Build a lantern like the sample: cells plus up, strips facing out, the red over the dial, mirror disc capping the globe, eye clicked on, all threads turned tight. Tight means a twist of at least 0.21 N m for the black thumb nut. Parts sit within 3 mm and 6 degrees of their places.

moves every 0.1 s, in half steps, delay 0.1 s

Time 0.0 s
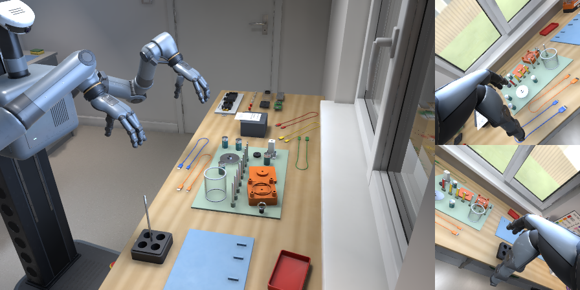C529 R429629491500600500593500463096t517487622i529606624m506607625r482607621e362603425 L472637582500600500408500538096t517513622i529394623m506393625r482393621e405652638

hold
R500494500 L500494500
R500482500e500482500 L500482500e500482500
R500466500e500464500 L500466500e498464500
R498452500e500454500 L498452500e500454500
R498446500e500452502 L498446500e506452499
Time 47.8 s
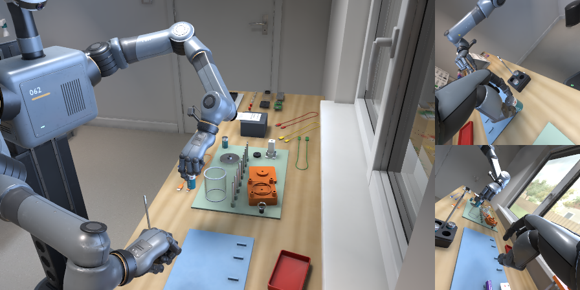C529 R469658398531587539554450568018t517523623i526570625m506544575r487540567e378613417 L478658477497600499554503584010t517471624i525435624m506455564r486457556e470581573

L453518403497520499500
L451524404498520501500
L449532409500520500500
L447540414499520498500
L446552430497518499500
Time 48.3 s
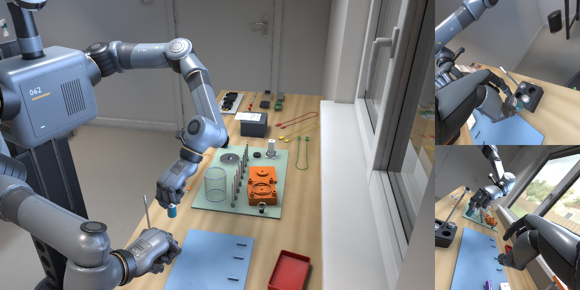C529 R469658398531587539554450568018t517523623i526570625m506544575r487540567e378613417 L465664451496600499569503572010t517471624i525435624m506455564r486457556e469589547

L450560453497516499500
L465554479t501489497i499510498
L482538500499502498500
L493518508
hold
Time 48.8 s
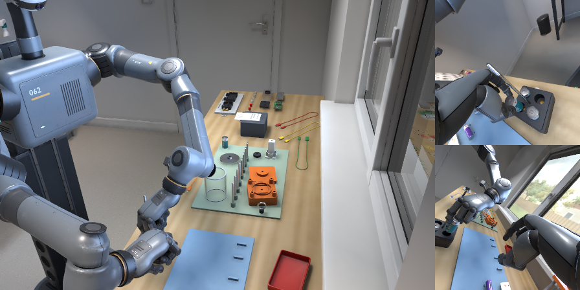C529 R469658398531587539554450568018t517523623i526570625m506544575r487540567e378613417 L455678440497600499577503564010t516471623i525435625m506455564r486457556e464599533

hold
L500500500
hold
hold
hold
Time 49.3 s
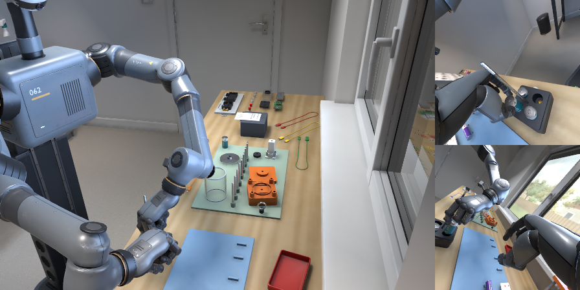C529 R469658398531587539554450568018t517523623i526570625m506544575r487540567e378613417 L454678440497600499577503564009t516471623i525435625m506455564r486457556e465599534

L499500498
L498500496503502501500
L499498494505502502500t504490497i499511497
L500498491506500499500
L499502494
L499506498502500499500
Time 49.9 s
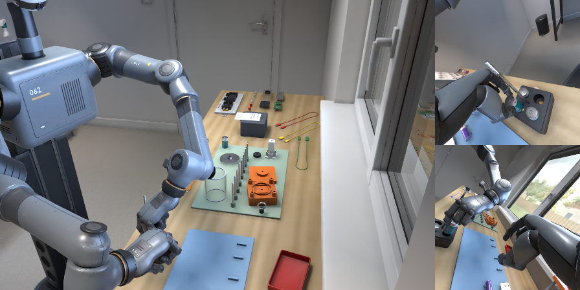C529 R469658398531587539554450568018t517523623i526570625m506544575r487540567e378613417 L454679439497600503577501564010t517471623i525435625m506455564r486457556e463600530

L500510500
L500510500
L500510500
L498510501
L498510501
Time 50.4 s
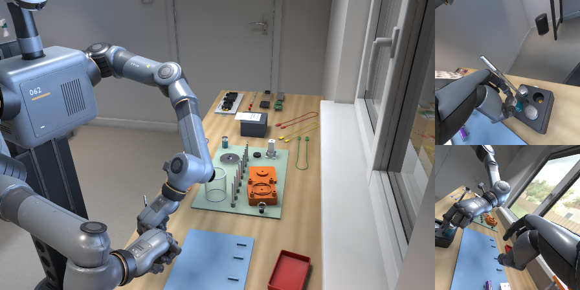C529 R469658398531587539554450568018t517523623i526570625m506544575r487540567e378613417 L454681439497600503577500564010t517471623i525435625m506455564r486457556e462601530

L500510500
L500510500
L500510500
L500510500
L501510502
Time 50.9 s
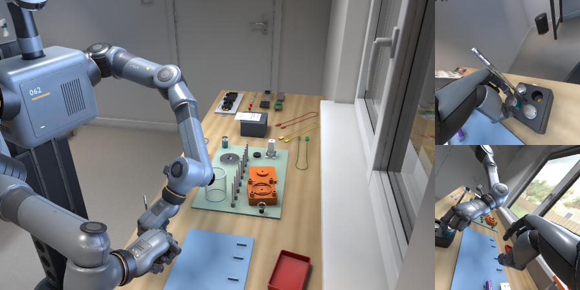C529 R469658398531587539554450568018t517523623i526570625m506544575r487540567e378613417 L454684439497600503577500563010t517471623i525435625m506455564r486457556e462603529

L499510503
L498510501
L500512500
L500510500
L500510500t501490497
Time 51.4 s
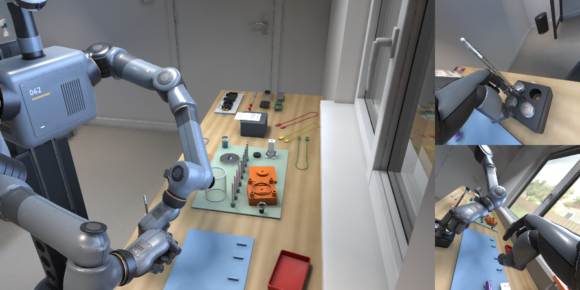C529 R469658398531587539554450568018t517523623i526570625m506544575r487540567e378613417 L454687439497600503577500564010t517471623i525435625m506455564r486457556e461605529

L500510500
L500498500
L500498500
L500500500
hold
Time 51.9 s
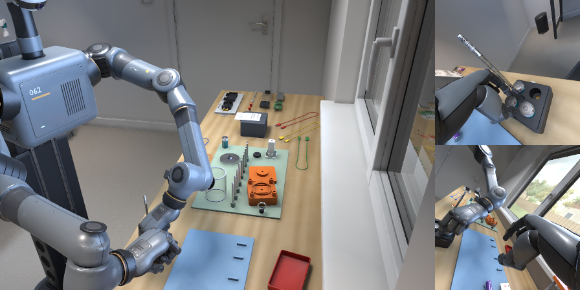C529 R469658398531587539554450568018t517523623i526570625m506544575r487540567e378613417 L454688439497600503577500564010t516471623i525435625m506455564r486457556e461606528

hold
hold
L500500500i499509497
Lt501496499i500504499
Lt500501500i500499500
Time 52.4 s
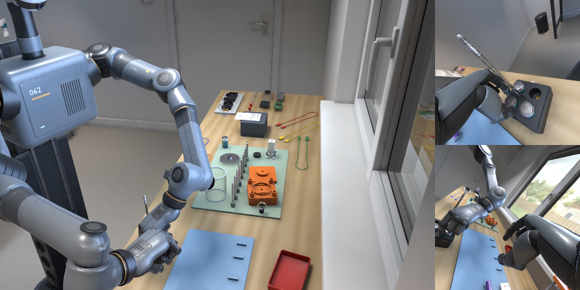C529 R469657398531587539554450568018t517523623i526570625m506544575r487540567e378613417 L454688439497600503577500564010t516471623i525435625m506455564r486457556e461606529

hold
Lt500502500i500498500
Lt500502500i500498500
Lt500503500i500497500
hold
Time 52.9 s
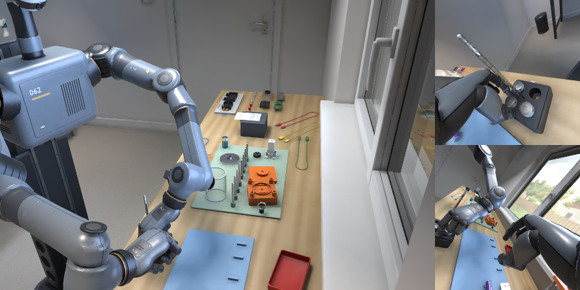C529 R469658398531587539554450568018t517523623i526570625m506544575r487540567e378613417 L454688439497600503577500564014t516474623i525432625m506455564r486457556e461606529

hold
Li500499500m500501505r500502504
Lt501501501i500499500m500500506r500503506
Lt501502501m500500506r500502508
Lm500500506
Lm500501505r500500504
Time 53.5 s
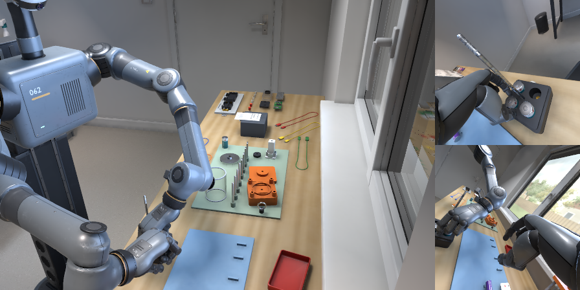C529 R469658398531587539554450568018t517523623i526570625m506544575r487540567e378613417 L454688439497600503577500564018t516477624i526430625m506455569r487460562e461606528

Lm500501504
Lm500500502
L500488500r500500501
L500474500
L517466498500496500500
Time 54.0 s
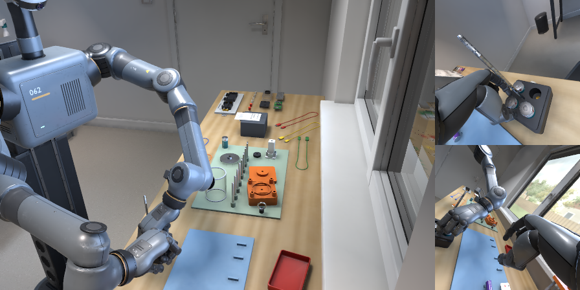C529 R469658398531587539554450568018t517523623i526570625m506544575r487540567e378613417 L454687439497600503577500564018t517478624i526430625m506456575r487460566e461606529

L541466498503492501500
L550474529504488503500
L542482573504484503500
L533488604504482503500
L526490612502484504500
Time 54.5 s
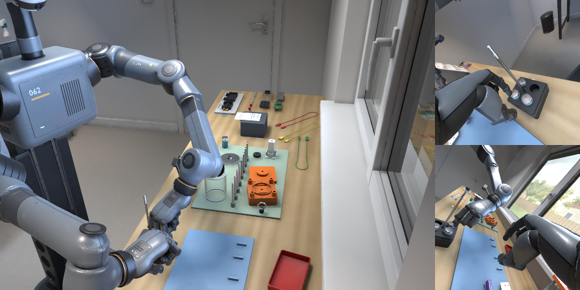C529 R469658398531586539554450567018t517523623i526570625m506544575r487540567e378613417 L463680445496600505571500570019t517478624i526430625m506456575r487460567e466600537

L521494612502484504500
L520496610504484503500
L520496610504484503500
L520496610504486503500
L523496611504486505500
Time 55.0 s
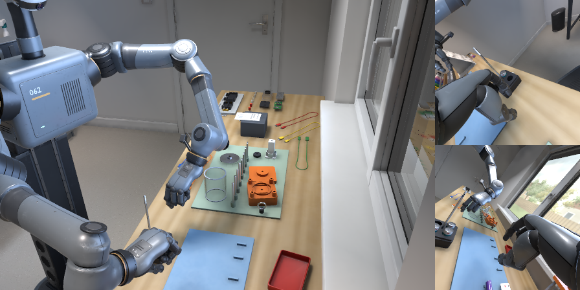C529 R469658398531587539554450567018t517523623i526570625m506544575r487540567e379613417 L470678478493600505559500581019t517478624i526430625m506456575r487460567e472590572

L525496610504486505500
L525498610502486504500
L526498609502484504500
L528496609504484503500e466478577
L527498607504486505500
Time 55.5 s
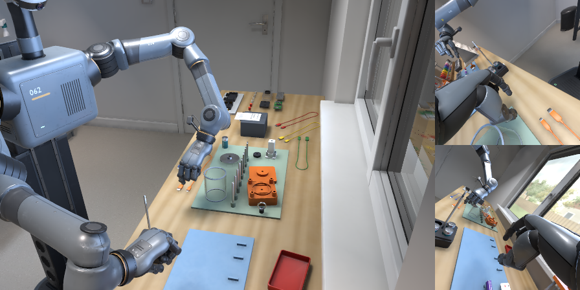C529 R469658398531587539554450568018t517523623i526570625m506544575r487540567e378613417 L476677505490599506548500588019t517478624i526430625m506456575r487460567e466587592

L530498608503486505500
L533498609502486504500
L536498607502486504500
L536500607504486503500
L538500606504486503500
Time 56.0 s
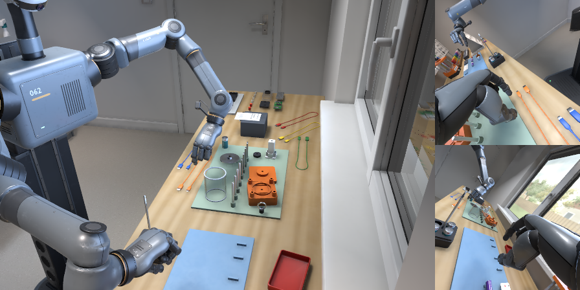C529 R469657398531587539554450568018t517523623i526570625m506544575r487540567e378614417 L484676535486599506535500594019t517478624i526430625m506456575r487460567e456583609

L537500604502486504500
L539500603502486504500
L542500604502486504500
L544500605502486504500
L545502603504486503500e499502503
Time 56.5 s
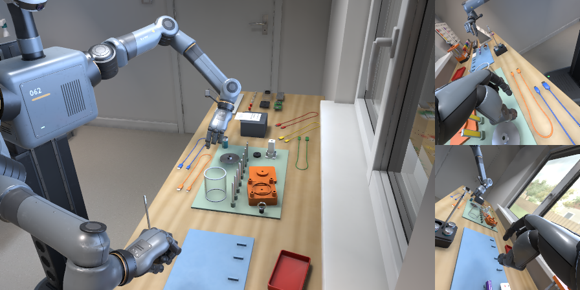C529 R469657398531587539554450568018t517523623i526570625m506544575r487540567e378614417 L496676566482598504521500598019t517478624i526430625m506456575r487460567e448582617

L545502598504486503500e505506497
L545502594501486502500e512510492
L537506576501490502500e511512490
L524504550503494501500e512514492
L510504526503496501500
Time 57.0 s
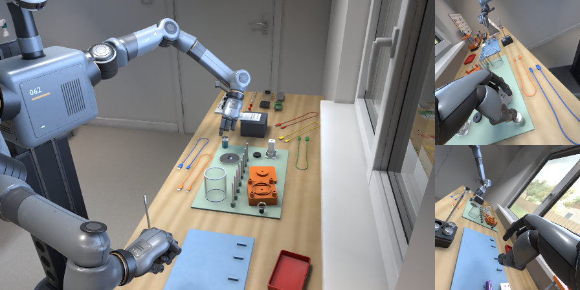C529 R469657398531587539554450568018t517523623i526570625m506544575r487540567e378613417 L506677588479598503511499599019t517478624i526430625m506456575r487460567e450584616

L504500509
hold
hold
hold
L499514498
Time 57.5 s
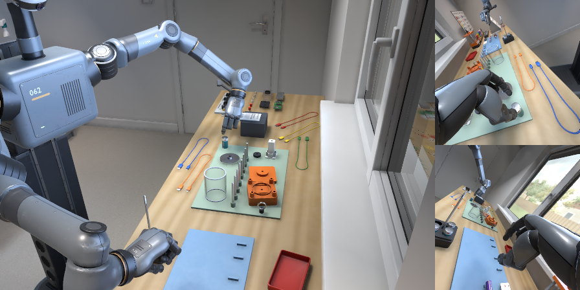C529 R469657398531587539554450568018t517523623i526570625m506544575r487540567e378614417 L508677592479598503509498600019t517478624i526430625m506456575r487460567e451585616

L499526498
L499536498
L499538498
L500534500
L500526500
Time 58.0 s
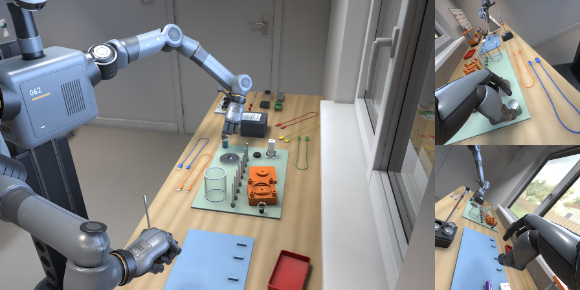C529 R469657398531587539554450568018t517523623i526570625m506544575r487540567e378614417 L508684591479598504509498600019t517478624i526430625m506456575r487460567e453588614

L500514500
hold
L498500501
Lt500496500i500503500
Lt500490500i499509500
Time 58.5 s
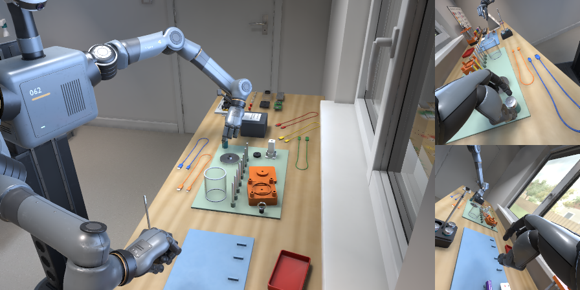C529 R469657398531587539554450568018t517523623i526570625m506544575r487540567e378614417 L508688591479598503509498600019t517478624i526430625m506456575r487460567e454590613

Lt500497500i500503500
Lt500493498i499506498m500500499r500500499
Lt501489497i499509497m500500497r500500497
Lt501487497i499512497
Li499511497m500500497r500500497
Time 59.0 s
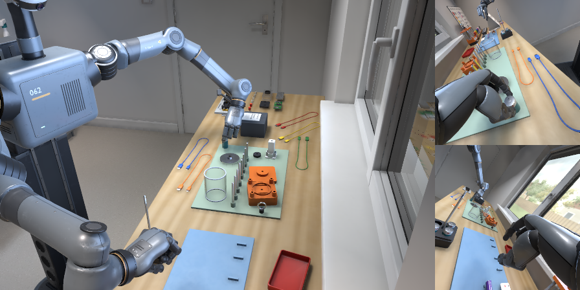C529 R469657398531587539554450568018t517523623i526570625m506544575r487540567e378614417 L508688591479598504509498600010t516472623i525435625m506456574r487460566e454590613

Lt502493498i499507498m500500497r500500497
Lt503496499i500504499m500500497r500500497
Lm500500497r500500497
Lm500500497r500499498
Lt501495499
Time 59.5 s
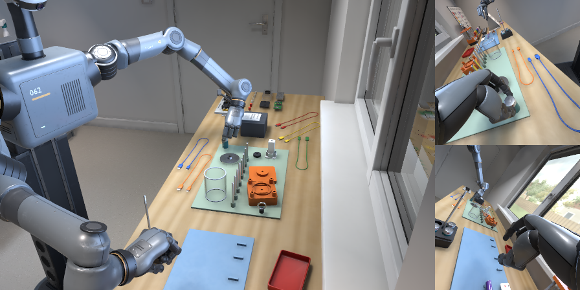C529 R469657398531587539554450568018t517523623i526570625m506544575r487540567e378614417 L508688591479598504509498600010t517472623i525435625m506456569r487460561e454590613

hold
hold
hold
L500484500
L497472495500504500500
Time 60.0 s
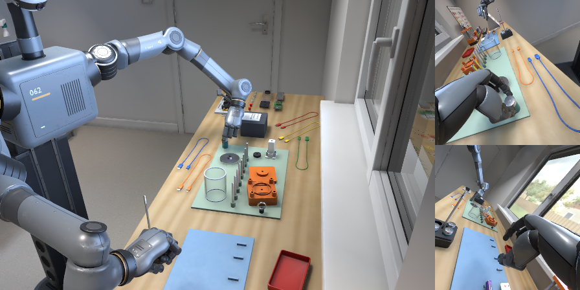C529 R469657398531587539554450568018t517523623i526570625m506544575r487540567e378614417 L508688591479598504509498600010t517472623i525435625m506456567r487459560e454590613

L489470472499522498500
L476478447500542500500i500505498
L470484430500556500500t501493499i499507498m500500499r500499499
L465488419498564501500t501492498i499508498m500499498r500499498
L464490417499566503500t501491498i499508498
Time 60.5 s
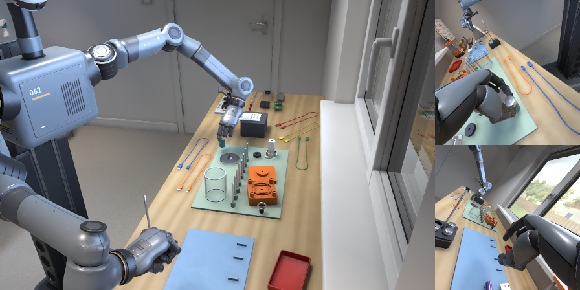C529 R469657398531587539554450568018t517523623i526570625m506544575r487540567e378614417 L504682582482598509535498594010t517472624i525435625m506456567r487459559e454587612

L463490418501566502500t502490497i499510497m500499498r500499498
L463492418501566502500t502489497i499511496e529494455
L462494418499566503500e531496449
L463494418498564501500i499510497e530498448
L463494418498564501500e528498444
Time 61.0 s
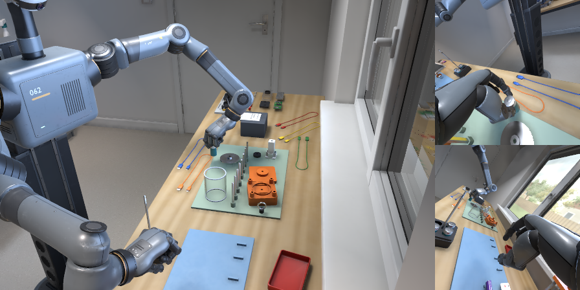C529 R469657398531587539554450568018t517523623i526570625m506544575r487540567e378613417 L494680560490598518583498556010t516472623i525436624m506455564r486457557e462586601

L462494421500566500500e528496438
L461494419500566500500
L462496421501564502500
L463496420501564502500
L463496420500566500500
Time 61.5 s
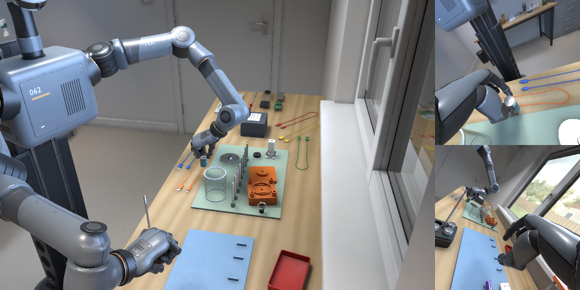C529 R469657398531587539554450568018t517523623i526570625m506544575r487540567e378613417 L484679539502598521600498499010t516471623i525435624m506455564r486457557e469586584

L463496420498566501500
L462496421500564500500
L462494421500564500500e500492409
L462496421500564500500
L464496422500564500500
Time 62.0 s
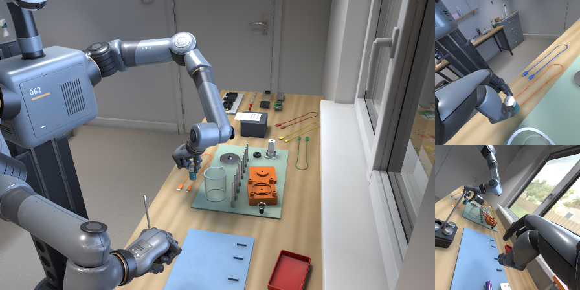C529 R469657398531587539554450568018t517523623i526570625m506544575r487540567e378613417 L474678517514598516581498441010t516471623i525435624m506455564r486457557e471586562

L464498422500566500500
L464496422498566501500
L462498423498564501500t504489498i499511497
L463498420500564500500
L463498420500566500500
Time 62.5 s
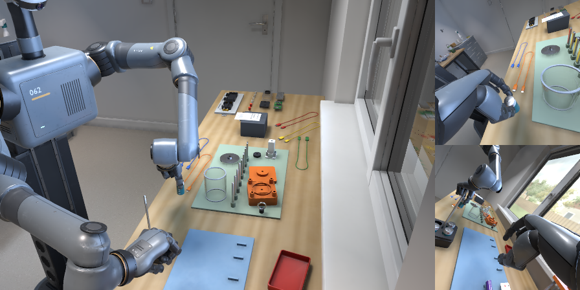C529 R469658398531587539554450568018t517523623i526570625m506544575r487540567e378613417 L464678495520598505532498405010t516471623i525435624m506455564r486457557e467585539

L464496422500566500500
L464498422500566500500
L464498422498564501500
L464498422498564501500
L465498424497564499500
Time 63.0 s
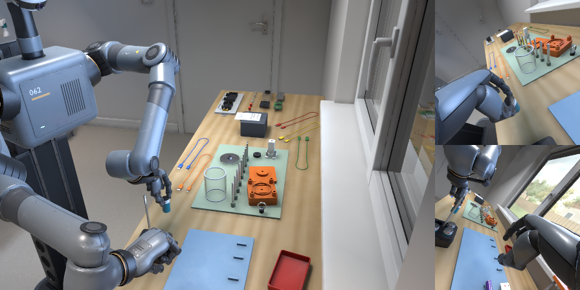C529 R469658398531587539554450568018t517523623i526570625m506544575r487540567e378613417 L454677473519598493472499404010t517472624i525435625m506455564r486457557e457584521

L466502425498564501500
L469502433500558500500
L477502449500544500500
L486502467498528501500
L495502485497512499500
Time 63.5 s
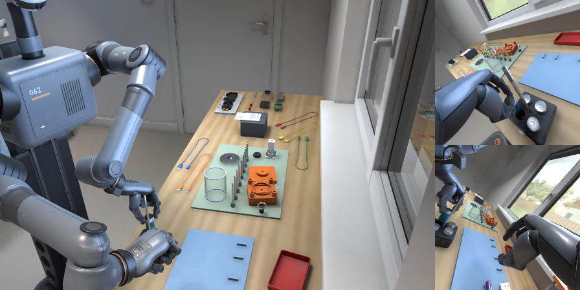C529 R469658398531587539554450568018t517523623i526570625m506544575r487540567e378613417 L446678455513598485427499432010t517472624i525435625m506455564r486457557e448583511

L498500496497504499500
Lt501489497
hold
hold
L499500503498498501500
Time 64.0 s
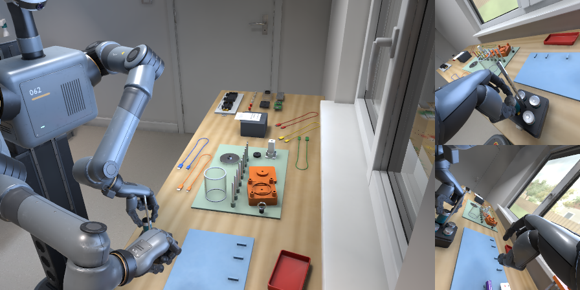C529 R469657398531587539554450568018t517523623i526570625m506544575r487540567e378613417 L445678453512598483423498437010t516471624i525435625m506455564r486457557e447583511

L495500507496498500500
L495502507496498500500
L497506504
L498510501
L499510498
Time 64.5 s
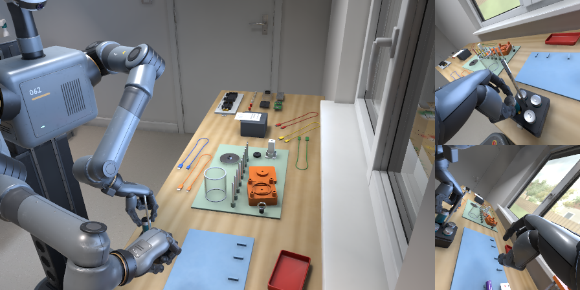C529 R469657398531587539554450568018t517523623i526570625m506544575r487540567e378613417 L444679454512597480424497436010t516471623i525435625m506455564r486457557e448582511

L500510500
L501510502
L499510503
L498510501
L500510500
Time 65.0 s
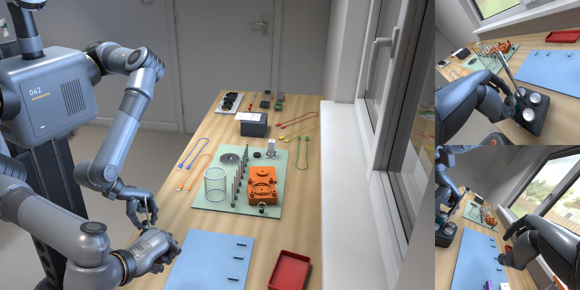C529 R469658398531587539554450568018t517523623i526570625m506544575r487540567e378613417 L444682454512597480424497436010t516471623i525435625m506455564r486457557e447584511

L500510500
L498510501
L498510501
L500510500
L500510500
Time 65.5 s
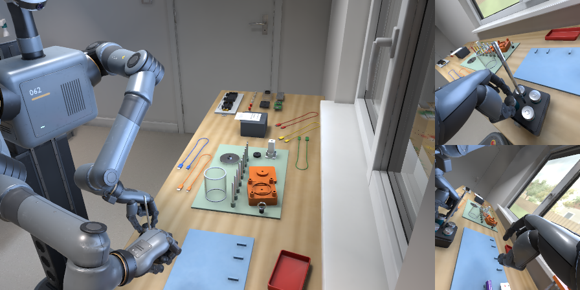C529 R469658398531587539554450568018t517523623i526570625m506544575r487540567e378613417 L444685454512597481424497436010t516471623i525435625m506455564r486457557e447586510

L500510500
L498510501
L498510501t503493498i499507498m500500499
L500510500t503496499i499504499m500501500
L500510500m500501501r500501501
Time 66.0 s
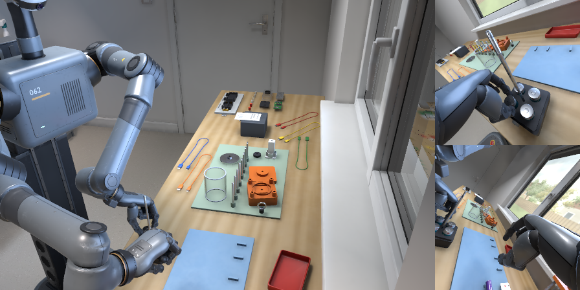C529 R469658398531587539554450568018t517523623i526570625m506544575r487540567e378613417 L444688453512597481424497436010t516471623i525435625m506455564r486457557e446588509

L499510503m500501502r500501502
L499508503t501495499m500500502
L500498500t500493498i499506498
L500498500t500492498i499507498r500500499
Lm500500499
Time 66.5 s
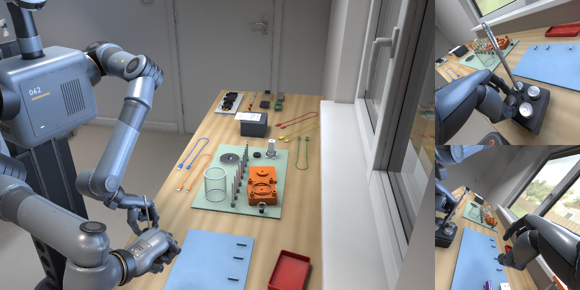C529 R469657398531587539554450568018t517523623i526570625m506544575r487540567e378613417 L444689453512597480424497436011t518472623i525435625m506456566r487458559e446589509

Lt501493499
hold
hold
L501500502t501494499i499506499m500500499r500499499
Lt501498499i500503499
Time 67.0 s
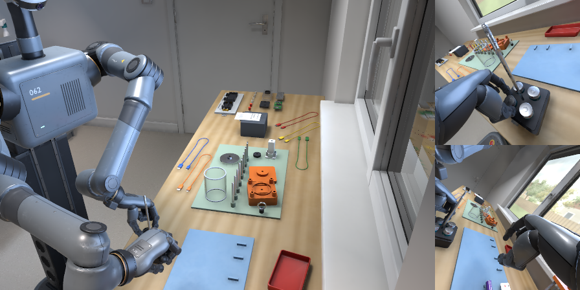C529 R469657398531587539554450568018t517523623i526570625m506544575r487540567e378613417 L444689453512597480424497436010t517472624i525435625m506456565r487458557e446589509

Lt500501500i500499500m500500501r500500501
Lt500501500m500500501r500501501
Lt500501500i500498500
Lt500502500i500498500
Lt500503500i500497500
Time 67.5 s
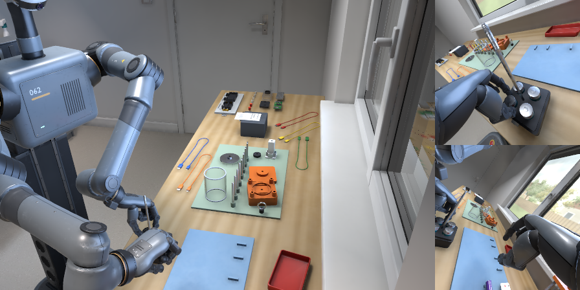C529 R469658398531587539554450568018t517523623i526570625m506544575r487540567e378613417 L444689454512597481424497436013t517474624i525433625m506456565r487458558e446589509

Li500498500
Lt500502500m500501504r500501503
Lt500502500i500499500m500500506r500501505
Lm500501507r500502506
Lm500500506r500501505
Lr500500504
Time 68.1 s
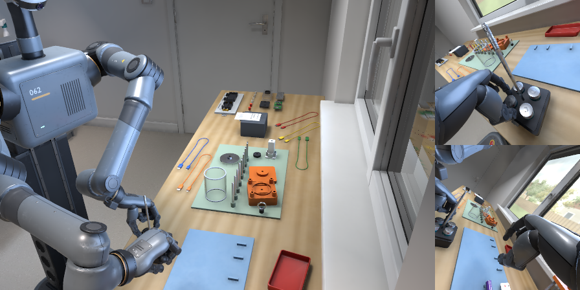C529 R469657398531587539554450568018t517523623i526570625m506544575r487540567e378613417 L444689454512597481424497436018t517477624i526430625m506456571r487460562e446589509

hold
hold
L500486500m500500501r500500501
L500470500
L498464505
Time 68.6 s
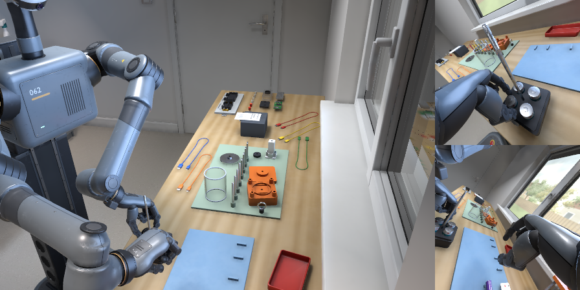C529 R469658398531587539554450568018t517523623i526570625m506544575r487540567e378613417 L444687453512597481424497436018t517478624i526430625m506457575r487460566e447587510

L495470509
L498482505
hold
hold
hold
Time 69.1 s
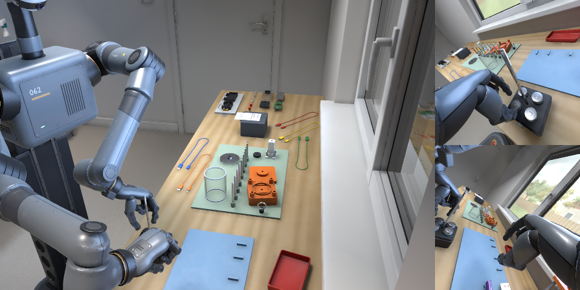C529 R469657398531587539554450568018t517523623i526570625m506544575r487540567e378613417 L444682455512597480424497436018t517478624i526430625m506457575r487460567e448584511

Li500499500
Lt499507501i501490500m500499504r500500501
Lt499526501i502475499m500487524r500498515
Lt500542494i505452488m500453539r499474541
Lt501549483i505454484m500422529r495438545
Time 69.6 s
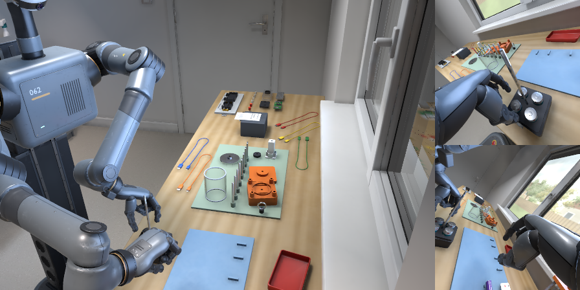C529 R469657398531587539554450568018t517523623i526570625m506544575r487540567e378613417 L444682455512597481424497436044t516493626i527413625m506452590r487460576e448584511

Lt501535483m500425508r493413520
Li502484489
Li501493495
Lt500504495r499490494
Lt500502497
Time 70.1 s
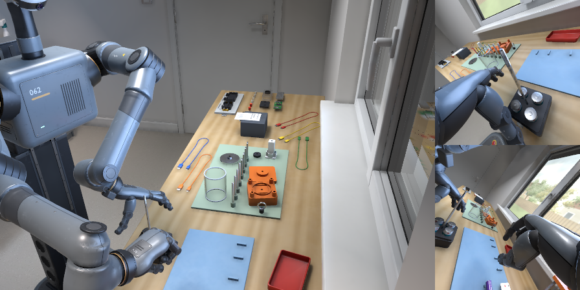C529 R469657398531587539554450568018t517523623i526570625m506544575r487540567e378613417 L444682455512597481424497436096t517536608i532370607m506369608r480371605e448584511

L501492506t500494506i499506505m500506505r501505505
L502482513500502500500t500488509i499511509m500512509r501512510
L519468522500506500500i499512510m500512510r501512510
L544454532501510502500t500487507i499512509m500512509r501513509
L570448535503514501500i499512508m500511508r501511507
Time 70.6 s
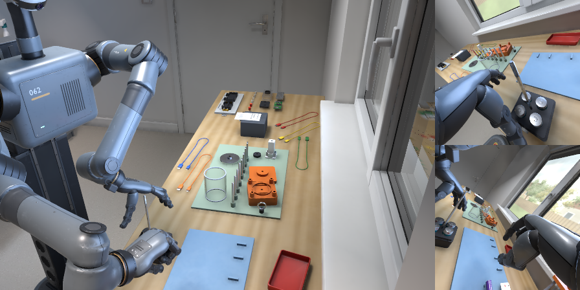C529 R469658398531587539554450567018t517523623i526570625m506544575r487540567e378613417 L447677458512597480422497438096t517526615i531381616m506380617r481381614e450580514

L585454534503516501500i499507504m500506503r501506503
L596464533503518501500i499506503m500505502r500504502
L598470532503520501500t500499500r500502501
L601474533502520499500t500502499m500500501
L600478536502518499500i500503501m500502501
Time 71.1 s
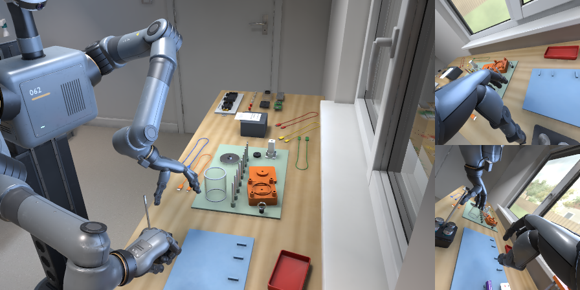C529 R469658398531587539554450568018t517523623i526570625m506544575r487540567e378613417 L471666467508598480412497452096t517517620i529391622m506390623r482390619e460569532

L600484541502518499500t500499500i500500501m500501500
L599488543502520499500t500496501i500501500
L598492546502520499500t500492503i500503501m500501500
L595494549502520499500t500490503i500505502m500503501
L592498553502518499500t500490503i500505502
